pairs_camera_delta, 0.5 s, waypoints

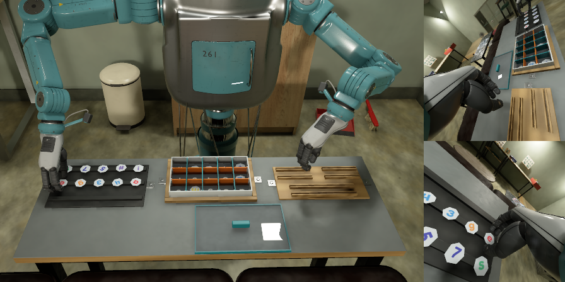R -417 110 1032, -1 76 65, -10 64 -76, 33, tips 15 23 124, 24 70 125, 6 70 125. L 248 51 960, -2 75 66, 75 -43 51, 12, tips 13 -33 124, 21 -61 125, 4 -61 125. Base. Camera 784, 1 -75 -66

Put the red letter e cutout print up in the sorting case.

R: position x=+1 y=-1 z=-1 rotation rx=+0.0 ry=+0.0 rz=+0.7 grip=-16 thumb thumb_x=+0 thumb_y=+7 thumb_z=+0 index index_x=+0 index_y=-8 index_z=+0 middle middle_x=+0 middle_y=-7 middle_z=+0 | L: position x=+0 y=+0 z=+0 grip=+1 thumb thumb_x=+0 thumb_y=+0 thumb_z=+0 index index_x=+0 index_y=+0 index_z=+0 middle middle_x=+0 middle_y=+0 middle_z=+0 | base forward=+0 left=+0 turn_left=+0.0
